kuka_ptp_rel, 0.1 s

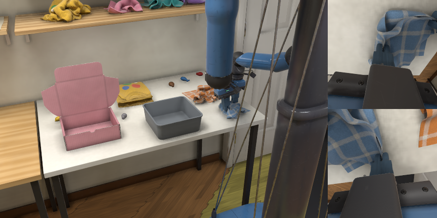R joints -16 6 74 0 -79 -74, 444 -110 805, 0 0 -100, 100 1 0, 3. L joints -34 1 81 7 -77 33, 372 -16 817, 0 -14 -99, 0 -99 14, 2. Torso joints 817. Base. Camera -831 763 1584, 82 -31 -48, -37 -93 -3

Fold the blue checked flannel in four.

R: PTP_REL {A1 0.05, A2 -0.03, A3 0.00, A4 0.00, A5 0.04, A6 -0.05}
R: GRIP(5.9)
L: PTP_REL {A1 -0.02, A2 0.11, A3 -0.24, A4 0.00, A5 0.13, A6 0.01}
L: GRIP(0.0)
